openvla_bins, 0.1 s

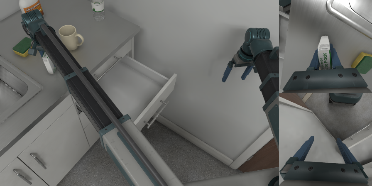R 418 -66 1052, -2 57 82, -99 12 -11, 80. L -397 -133 1070, -2 57 82, -100 -7 2, 26. Camera 1755, 3 -57 -82

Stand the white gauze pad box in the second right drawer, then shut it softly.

128 128 127 128 128 128 255 128 127 128 128 128 128 69
